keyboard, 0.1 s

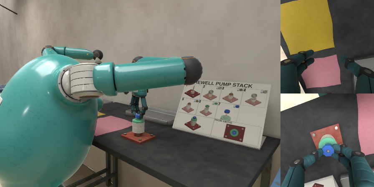R -2 241 909, 0 100 1, -53 -1 85, 19, tips 0 -18 144, 12 21 146, -12 17 146. L -282 188 1325, 0 100 0, 85 0 52, 68, tips 0 43 145, 12 -42 146, -12 -42 146. Base. Camera 356, 0 15 99, 100 -1 0

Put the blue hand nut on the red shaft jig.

R> a1 s1 e11 x15
